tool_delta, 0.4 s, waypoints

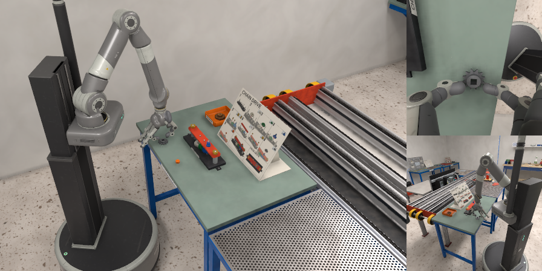R -220 1323 1735, 0 100 0, -89 0 -46, 33, tips 0 -29 158, 30 125 156, 0 27 160, -30 117 164. Base. Camera 1352, 0 60 80, 100 0 0

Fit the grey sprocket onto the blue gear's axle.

R500499514500500500499t500501500i500501500m500500499r500504496 B500500500
